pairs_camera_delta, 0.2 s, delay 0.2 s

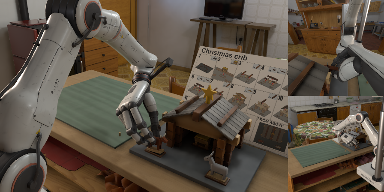R 25 127 830, 38 91 -14, -66 16 -74, 14, tips 21 48 177, 34 82 179, 9 85 178, -14 61 79, -31 60 72. Base. Camera 502, 1 -92 -39

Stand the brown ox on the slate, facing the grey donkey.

position x=-1 y=+5 z=-5 rotation rx=+9.0 ry=+0.6 rz=-1.1 grip=-14 thumb thumb_x=+2 thumb_y=+11 thumb_z=-3 index index_x=-1 index_y=-6 index_z=-2 middle middle_x=+0 middle_y=-4 middle_z=-2 ring ring_x=+0 ring_y=+0 ring_z=+0 little little_x=+1 little_y=+0 little_z=+0 | base forward=+0 left=+0 turn_left=+0.0
